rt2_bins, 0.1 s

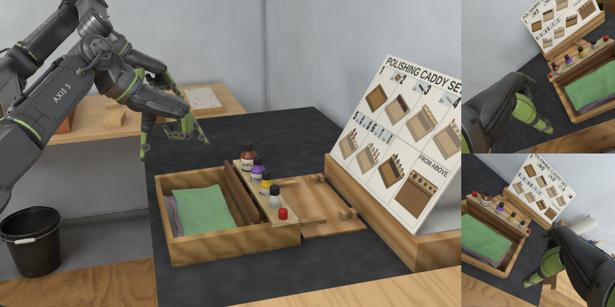R 436 -289 259, 10 1 -99, 99 1 10, 72, tips 15 -12 123, 15 106 124, 7 43 74, -10 40 66, -21 39 60. L 431 43 259, 10 -1 -99, -99 -3 -10, 72, tips 15 12 123, 15 -105 124, 6 -43 74, -10 -40 66, -21 -39 59. Base. Camera 371 -1125 591, 19 90 -39, 97 -22 -5

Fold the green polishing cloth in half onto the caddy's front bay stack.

0 127 127 129 128 128 128 64 128 128 128 128 128 128 128 128 128 128 128 128 128 128 128 126 130 129 128 128 128 65 128 128 128 128 128 128 128 128 128 128 128 128 128 128 128 128 128 128
